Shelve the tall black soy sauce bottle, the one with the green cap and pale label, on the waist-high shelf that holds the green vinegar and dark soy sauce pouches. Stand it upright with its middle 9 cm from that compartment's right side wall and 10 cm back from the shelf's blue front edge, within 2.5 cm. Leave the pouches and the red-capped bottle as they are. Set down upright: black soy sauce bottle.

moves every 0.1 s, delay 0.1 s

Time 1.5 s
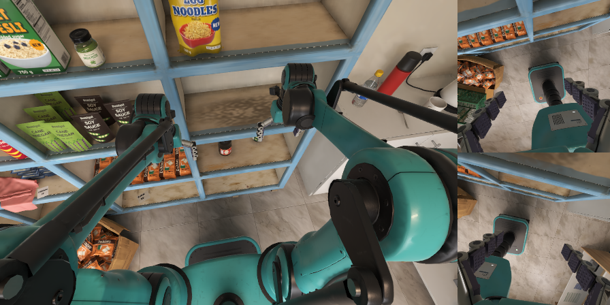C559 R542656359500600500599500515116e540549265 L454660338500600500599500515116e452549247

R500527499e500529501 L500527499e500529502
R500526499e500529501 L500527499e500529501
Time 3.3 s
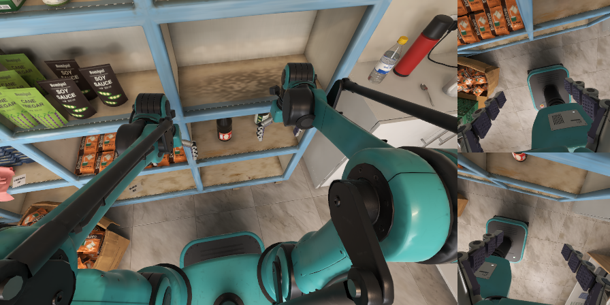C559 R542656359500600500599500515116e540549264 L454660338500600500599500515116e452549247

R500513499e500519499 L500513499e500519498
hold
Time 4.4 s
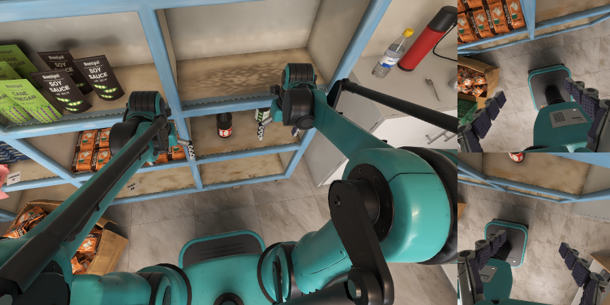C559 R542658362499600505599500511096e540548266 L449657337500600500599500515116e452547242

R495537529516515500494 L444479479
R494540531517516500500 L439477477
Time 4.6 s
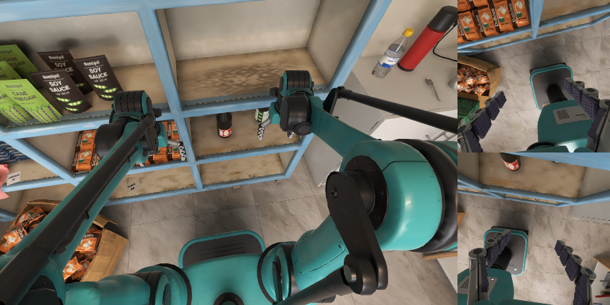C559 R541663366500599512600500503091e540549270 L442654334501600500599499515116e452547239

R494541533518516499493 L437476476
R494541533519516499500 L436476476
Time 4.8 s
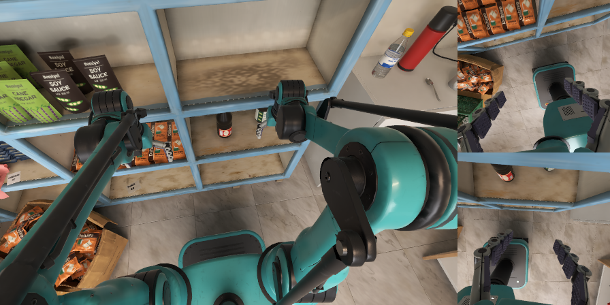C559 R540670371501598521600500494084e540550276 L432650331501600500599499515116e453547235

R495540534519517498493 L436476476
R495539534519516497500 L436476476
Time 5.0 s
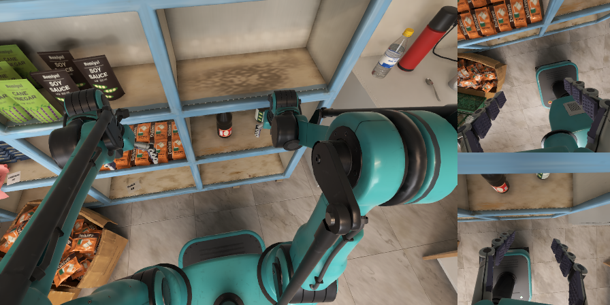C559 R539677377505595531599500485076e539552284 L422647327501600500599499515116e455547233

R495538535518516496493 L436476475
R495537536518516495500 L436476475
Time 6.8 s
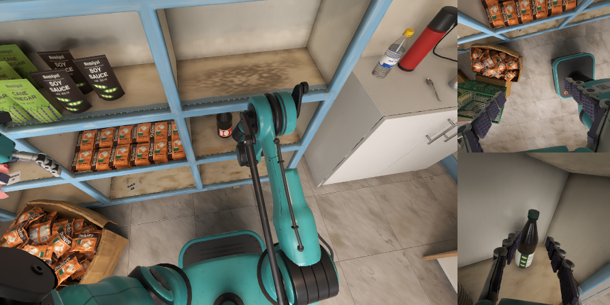C559 R540690433540525588591500459054e524595330 L373629310500600500599500515116e452547240

hold
hold
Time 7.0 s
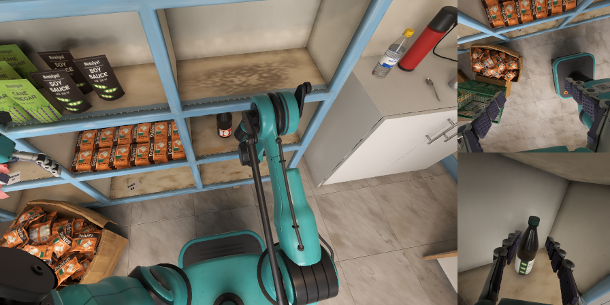C559 R540688434538522590592500461054e525595331 L373629310500600500599500515116e452547240

hold
hold
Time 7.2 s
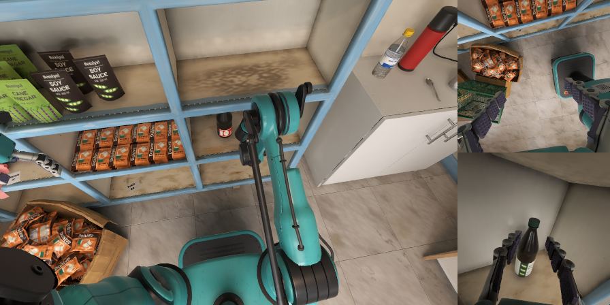C559 R540688434538521590592500461054e525595331 L373629310500600500599500515116e452547240

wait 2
R501497499 L501498499
R502496499 L501497498
hold
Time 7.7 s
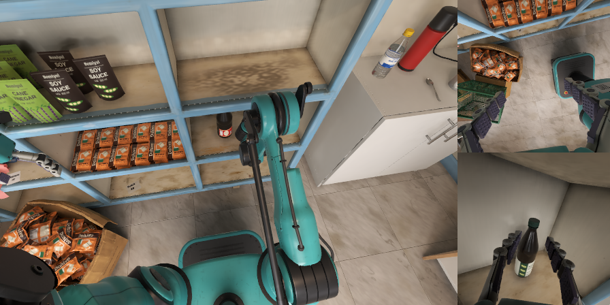C559 R540688434538521590592500461054e525595331 L373629310500600500599500515116e452547240

hold
hold
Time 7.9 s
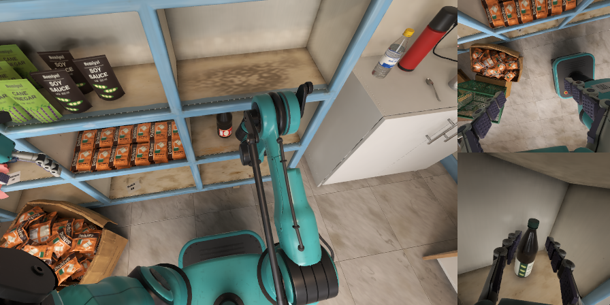C559 R540687434538521590592500461054e525594331 L373629309500600500599500515116e452547240

hold
R503500505501498499500
R507501510503495499500
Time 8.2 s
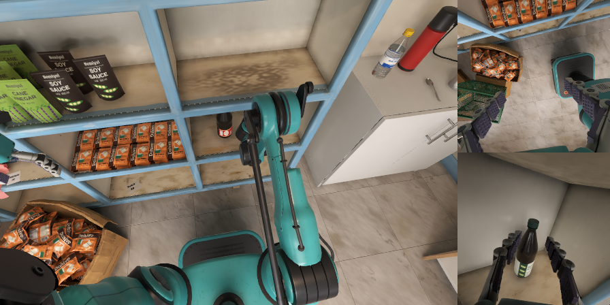C559 R540687434538521590592500461054e526594331 L373629309500600500599500515116e452547240

R512503519505492498500
R515504526506490498500
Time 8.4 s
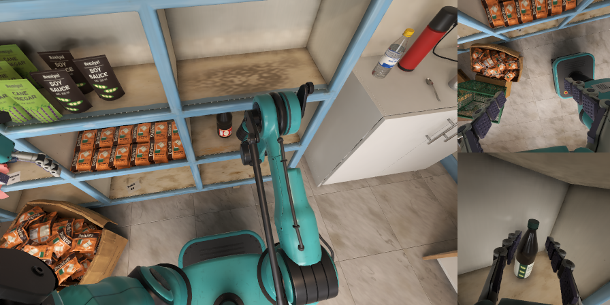C559 R542688436536519591593500464054e528596332 L373629309500600500599500515116e452547240

R518504534507489498500
R518504538506490498500
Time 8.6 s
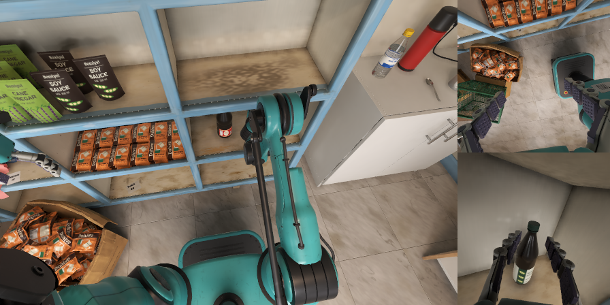C559 R544688441531516594595500469054e531600334 L373629309500600500599500515116e452547240

R516504539505492499500
R513502536
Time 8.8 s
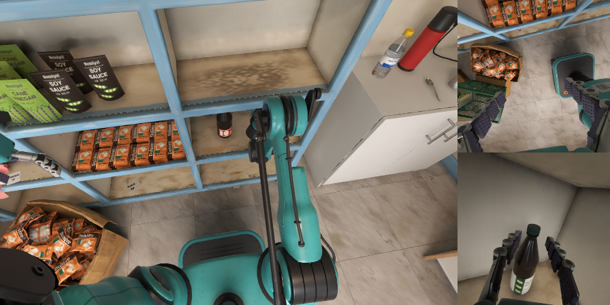C559 R547689447526512596597500474054e535604336 L373628309500600500599500515116e452547240

R510501530
R506499522
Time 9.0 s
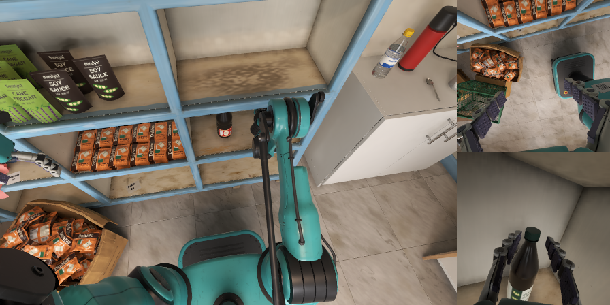C559 R549690453523511597597500477054e537607337 L373628309500600500599500515116e452547240

R504499513
hold
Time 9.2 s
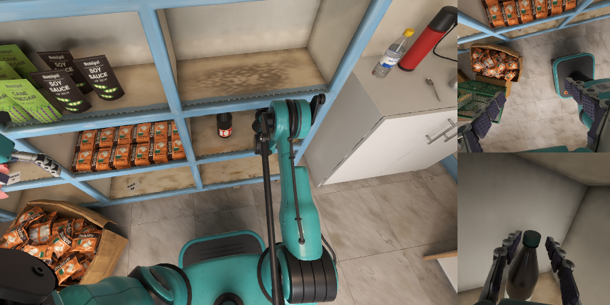C559 R550690457523511597597500477054e537608337 L373628309500600500599500515116e452547240

hold
R500498500500500500460
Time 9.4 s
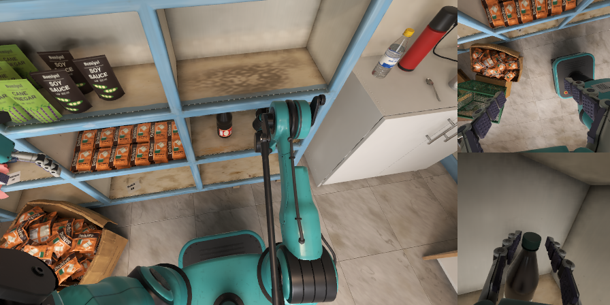C559 R550690458523511597597500477054e538608338 L373628309500600500599500515116e452547240

R500498499500500500460
R500498499500500500460
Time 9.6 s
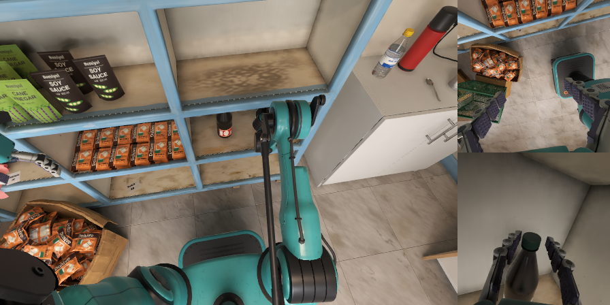C559 R550690458523511597597500477050e538608338 L373628309500600500599500515116e452547240

R500498499500500500460
hold
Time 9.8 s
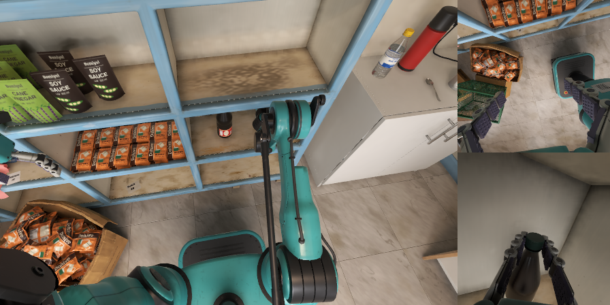C559 R550690458523511597597500477029e538608338 L373629309500600500599500515116e452547240

hold
hold
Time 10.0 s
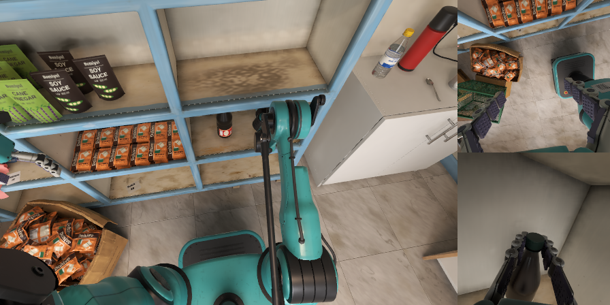C559 R550690458523511597597500477029e537608338 L373628309500600500599500515116e452547240

hold
hold
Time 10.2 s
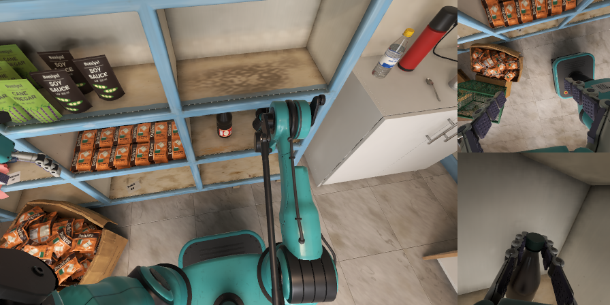C559 R550690458523511597597500477029e537608338 L373628309500600500599500515116e452547240

R501496499
R501493499
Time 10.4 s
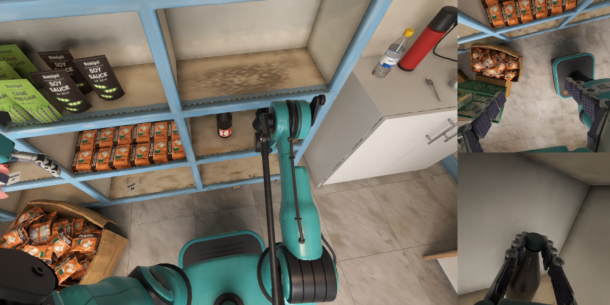C559 R550690458523511597597500477029e537608338 L373628309500600500599500515116e452547240

R501490499
R500487499
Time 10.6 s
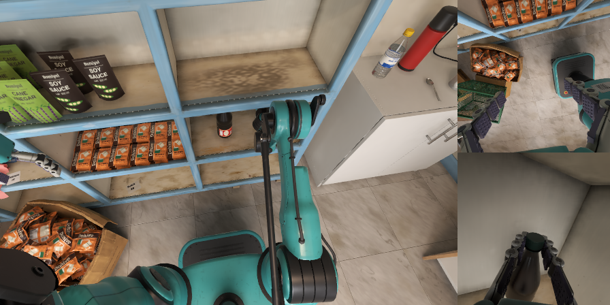C559 R550690457523511597597500477029e537607337 L373628309500600500599500515116e452547240

R499488499
hold
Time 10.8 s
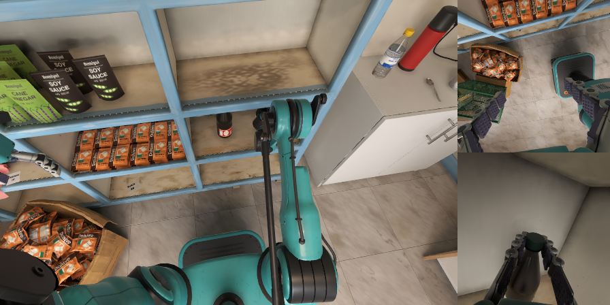C559 R550688457523511597597500477029e538606336 L373628309500600500599500515116e452547240

R500494499
R500495499
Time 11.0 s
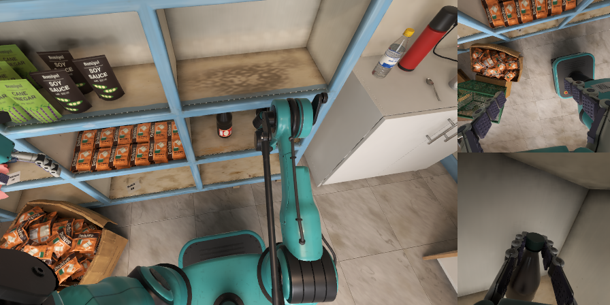C559 R550687457523511597597500477029e537605336 L373628309500600500599500515116e452547240

hold
hold
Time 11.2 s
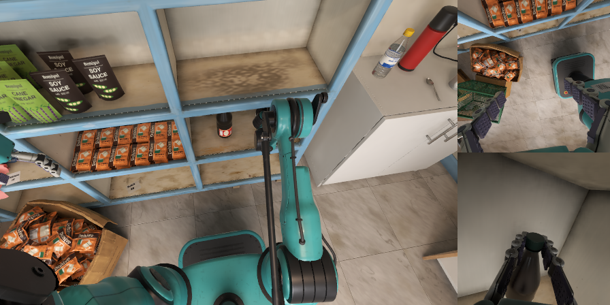C559 R550687457523511597597500477029e537605336 L373628309500600500599500515116e452547240

hold
hold
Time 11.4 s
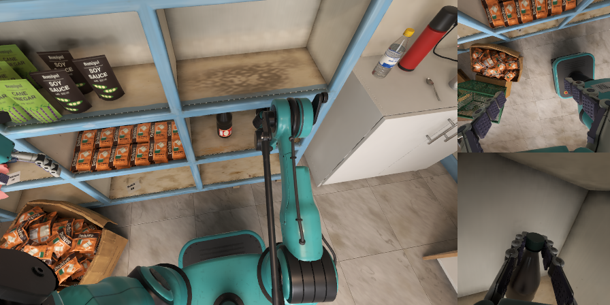C559 R550687457523511597597500477029e537605336 L373628309500600500599500515116e452547240

hold
hold
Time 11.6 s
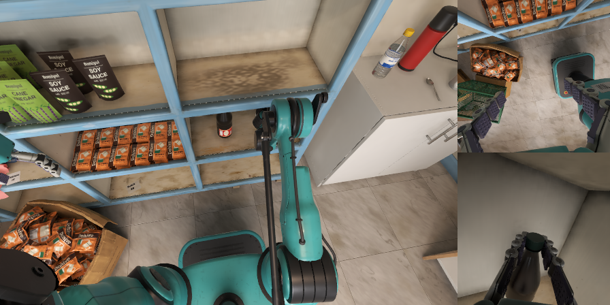C559 R550687457523511597597500477029e537605336 L373628309500600500599500515116e452547240

hold
R497496491
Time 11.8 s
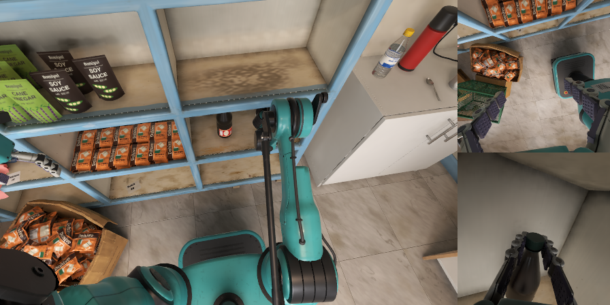C559 R550687457523511597597500477029e537605336 L373628309500600500599500515116e452547240

R493495482501501500500
R486494470501504500500
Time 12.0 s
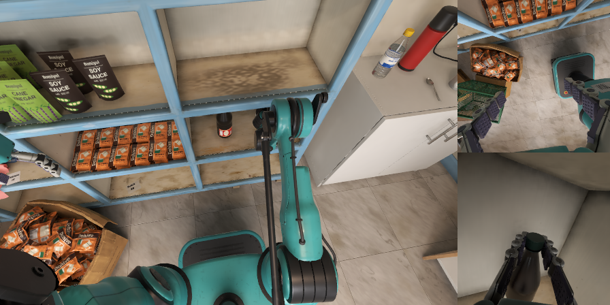C559 R550687456523511597597500477029e537604336 L373628309500600500599500515116e452547240

R480493460500508500500
R471493451500514500500
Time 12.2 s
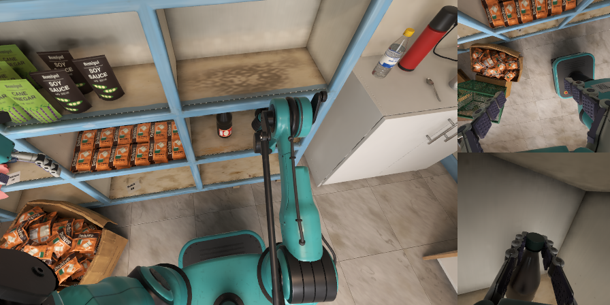C559 R547687452525510596597500475029e534603335 L373628309500600500599500515116e452547240

R464492445500518500500
R457492443501521500500
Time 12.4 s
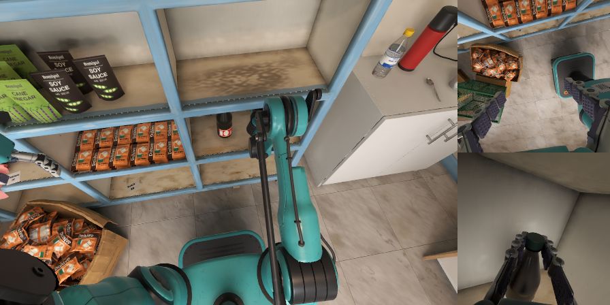C559 R543686444532511594595500468029e527600333 L373628309500600500599500515116e452547240

R454492442501522501500
R453492442501522500500
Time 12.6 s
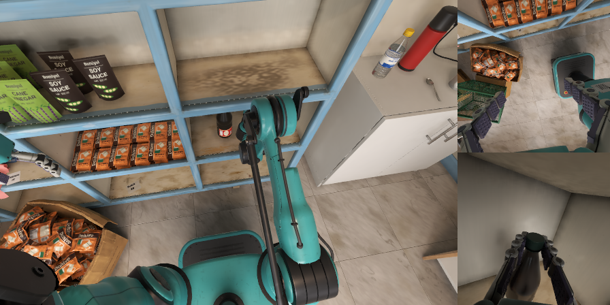C559 R536685436542511590591500458029e519599331 L373628309500600500599500515116e452547240

R453493441500520500500
R453492441500518500500
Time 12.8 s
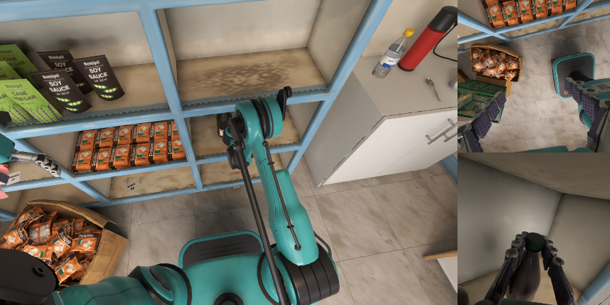C559 R529685427552510585585500448029e510598328 L373629309500600500599500515116e452547240

R454492440500515500500
R455489440500513500500
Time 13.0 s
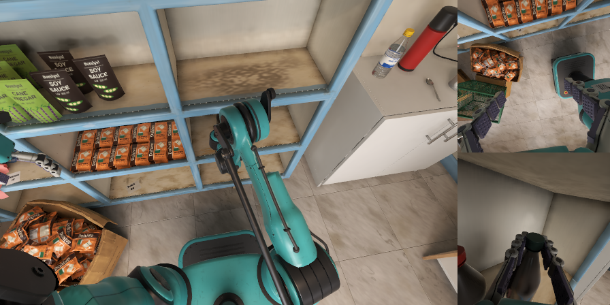C559 R521684418560511579580500440029e503598324 L373629309500600500599500515116e453547240

R456487440501510500500
R457482441501507500500
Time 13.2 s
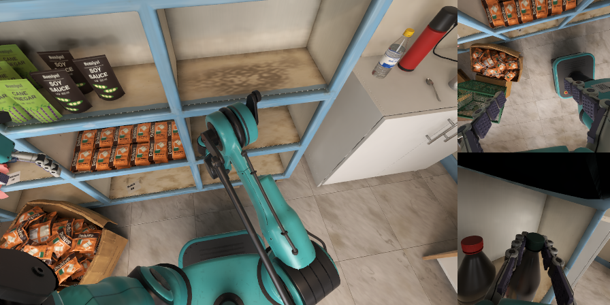C559 R514683408565511575576500435029e496596319 L373629309500600500599500515116e453547240

R457478442501505500500
R458472444500502500500 L502498499
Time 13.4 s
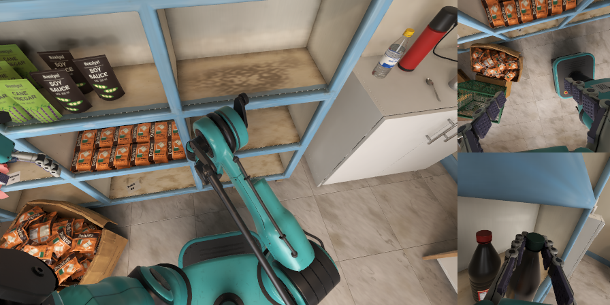C559 R507681399567510573574500432029e492594314 L373629309500600500599500515116e453547240

R458467447500499500500
R459460451500496500500
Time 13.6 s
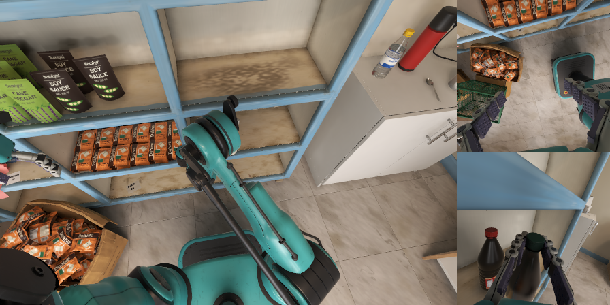C559 R500677391568511572573500432029e488589308 L373629309500600500599500515116e453547240

R460455455501493500500
R460449461501491500500
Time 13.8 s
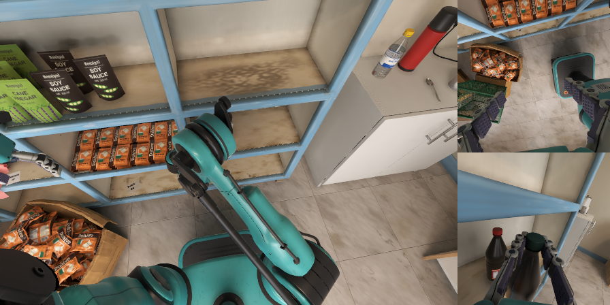C559 R493671383566511574574500433029e487584301 L373629309500600500599500515116e453547240

R460445466501489500500
R461441472501488500500
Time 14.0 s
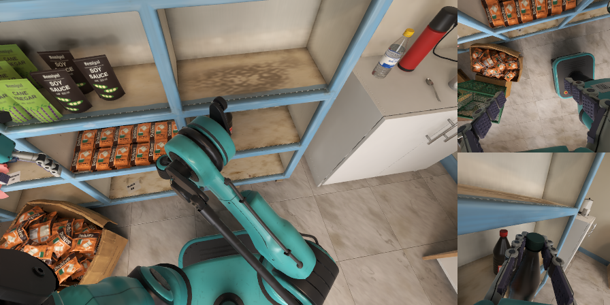C559 R487663377562511577578500437029e488577294 L373629310500600500599500515116e453547240

R461438476501487500500
R462436480501486499500
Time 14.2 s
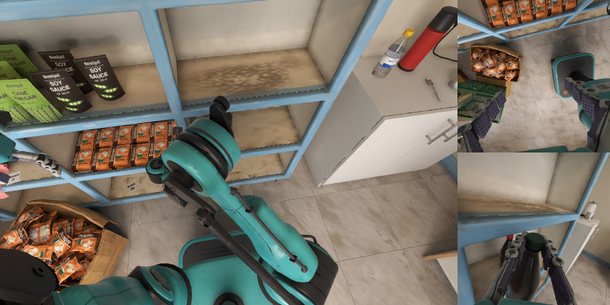C559 R480655373557511581582500442029e492570287 L373629310500600500599500515116e453547240

R462435483501485499500
R463435486501485499500
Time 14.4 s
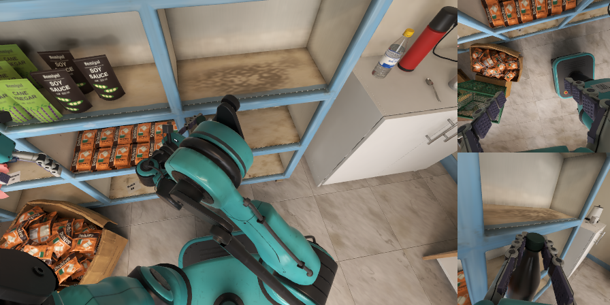C559 R474645370551511585586500448029e497564281 L373629310500600500599500515116e453547240

R462435489501485500500
R462434491501484500500
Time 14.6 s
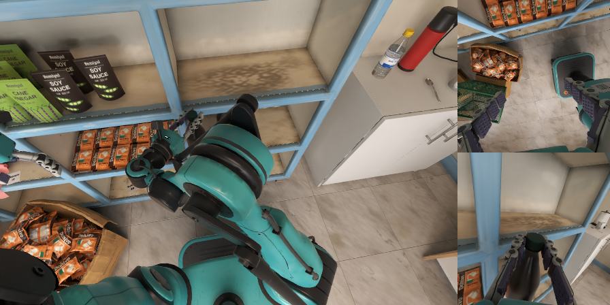C559 R468635368544511589590500456029e503558275 L373629310500600500599500515116e453547240

R462434493501484500500
R462434495501483500500
